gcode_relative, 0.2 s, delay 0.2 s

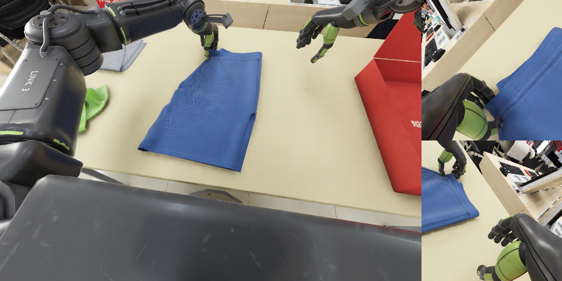R 577 -209 117, 6 4 -100, 85 53 7, 50, tips 15 14 125, 21 79 126, 4 79 125, -13 80 122, -28 82 109. L 666 97 15, -1 -1 -100, -97 24 1, 30, tips 15 -26 124, 21 -69 125, 4 -73 125, -12 -69 121, -28 -72 109. Base. Head 9 63. Camera 84 8 427, 45 7 -89, 15 -99 0

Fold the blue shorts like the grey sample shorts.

T1 G91 G1 X0.0 Y0.0 Z0.0 A0.0 B0.0 C0.0 S50.0
T2 G91 G1 X0.0 Y0.0 Z0.0 A0.0 B0.0 C0.0 S10.6
T2 M100 (thumb) 0.9 -15.6 -3.7
T2 M100 (index) 0.0 9.2 -2.0
T2 M100 (middle) 0.8 5.3 -0.9
T2 M100 (ring) 0.0 1.0 0.0
T2 M100 (little) 0.0 1.0 0.0
